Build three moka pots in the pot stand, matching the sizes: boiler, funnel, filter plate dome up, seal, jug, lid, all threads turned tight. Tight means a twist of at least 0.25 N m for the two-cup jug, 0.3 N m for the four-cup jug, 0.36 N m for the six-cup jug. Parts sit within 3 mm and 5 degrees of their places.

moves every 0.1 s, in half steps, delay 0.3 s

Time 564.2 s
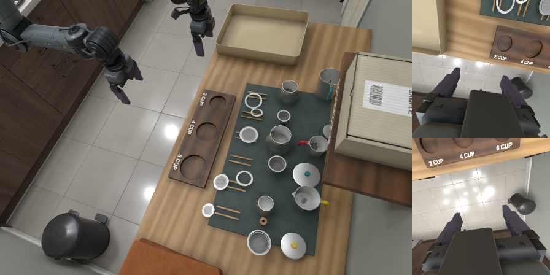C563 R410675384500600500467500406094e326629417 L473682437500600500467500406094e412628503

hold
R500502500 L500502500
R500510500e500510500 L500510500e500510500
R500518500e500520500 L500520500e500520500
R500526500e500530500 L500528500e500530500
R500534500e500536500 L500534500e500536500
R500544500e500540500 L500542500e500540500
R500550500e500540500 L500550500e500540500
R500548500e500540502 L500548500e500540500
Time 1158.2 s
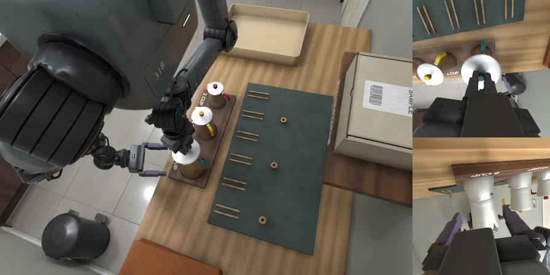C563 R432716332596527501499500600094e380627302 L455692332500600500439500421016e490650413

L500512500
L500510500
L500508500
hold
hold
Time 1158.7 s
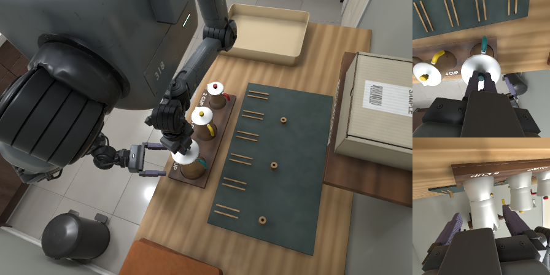C563 R432716333596527501499500600094e380627302 L454696333500600501439501421016e489650414

L500504502500500500511
hold
hold
hold
hold
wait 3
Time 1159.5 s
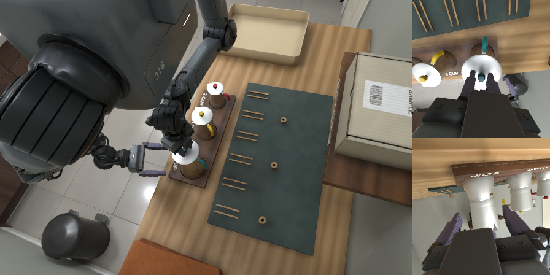C563 R432716333596527501499500600094e380627302 L454696333500600501439501421027e490650415

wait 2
R490500500 L507482503500498500500
R478500500 L520464509500496500533
R464500500 L553462528500492500500
R456500501 L587472548500488500500
R460500503 L605488559500486500500
R472500503 L610502561500486500500
R486502498 L609510559500486500500
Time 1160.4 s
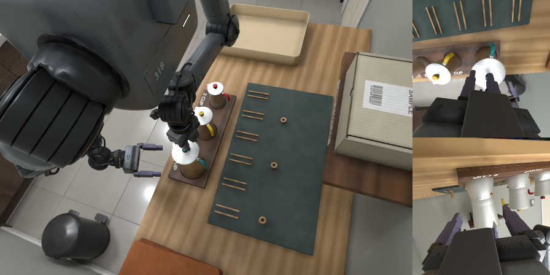C563 R426716332596527501499500600094e380626305 L462690337500600501442501418027e492649418

L611514560500484500500
L611516560500484498500
L613516558500484498500
L611514557500486498500
L602514554500486498500
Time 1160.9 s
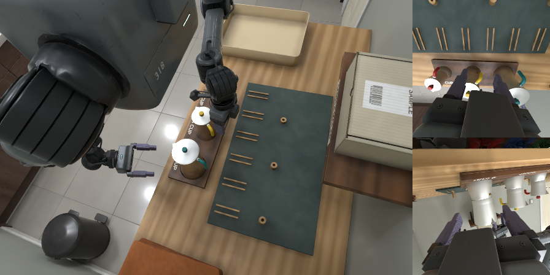C563 R421716333596527501499500600094e381625311 L495691356499600500456500410060e484641443

L579512546502488498500
L549508528502492500500e488506486
L525504514e499502492
Le502500500
L500502500500500498500
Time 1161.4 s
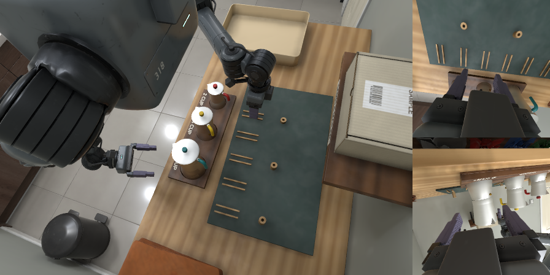C563 R421716332596527501499500600094e381625311 L518694368500600500466500406060e471642441

hold
hold
hold
hold
hold
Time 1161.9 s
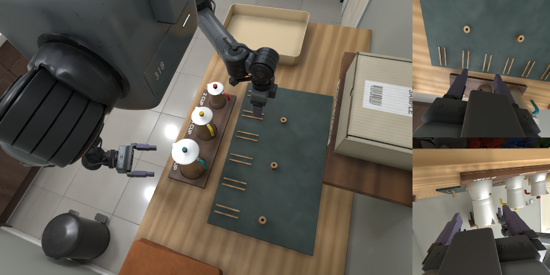C563 R421716332596527501499500600094e381625311 L520694369500600500467500406060e470642440

hold
hold
hold
hold
hold
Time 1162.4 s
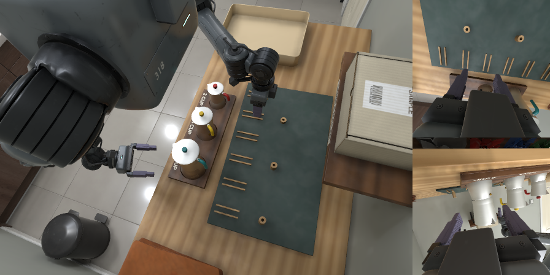C563 R421716332596527501499500600094e381625311 L520694369500600500467500406060e471642440

hold
hold
hold
hold
hold
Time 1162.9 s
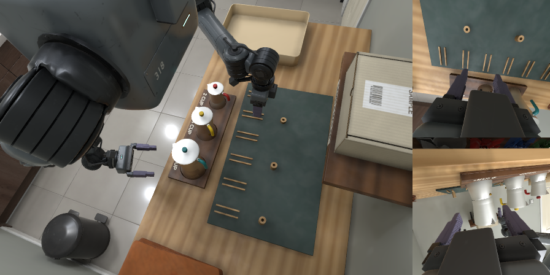C563 R421717332596527501499500600094e381625311 L520694369500600500467500406060e471642440

done
